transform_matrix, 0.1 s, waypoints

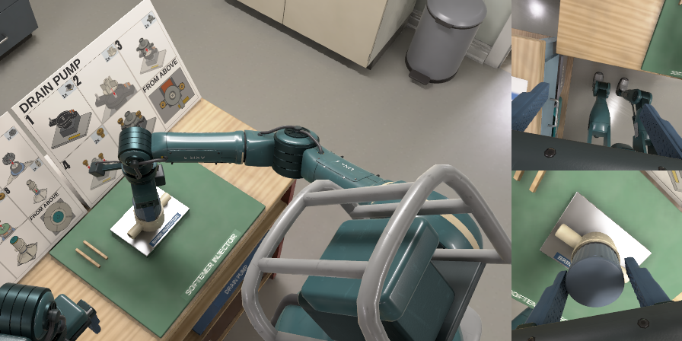R 566 -122 103, 0 0 -100, 79 -62 0, 66. L 384 228 322, -1 0 -100, 0 -100 0, 110. Base. Camera 59 265 1208, 28 -46 -84, -80 -59 5
right matrix: 0.617 0.787 0.002 0.566 0.787 -0.617 0.004 -0.122 0.004 -0.001 -1.000 0.103; gripper: 0.066
left matrix: 1.000 0.002 -0.010 0.384 0.002 -1.000 -0.002 0.228 -0.010 0.002 -1.000 0.322; gripper: 0.110
base: 0.000 0.000 0.000

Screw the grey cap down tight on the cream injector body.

right matrix: 0.616 0.788 -0.002 0.566 0.788 -0.616 0.004 -0.122 0.002 -0.004 -1.000 0.105; gripper: 0.089
left matrix: 1.000 0.001 0.002 0.383 0.001 -1.000 0.000 0.227 0.002 0.000 -1.000 0.322
